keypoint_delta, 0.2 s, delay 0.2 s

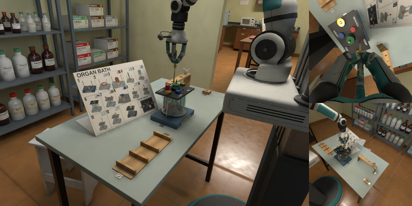R 118 247 1037, 0 100 1, 41 -1 91, 2, tips 0 -9 146, 8 -2 147, 4 8 148, -6 7 147, -9 -3 147. Base. Camera 552, 2 43 90, 100 -5 0

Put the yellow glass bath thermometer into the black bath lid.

R499513497502500502498501494t500505498i491502495m492491494r507490493l510505493 B500500500
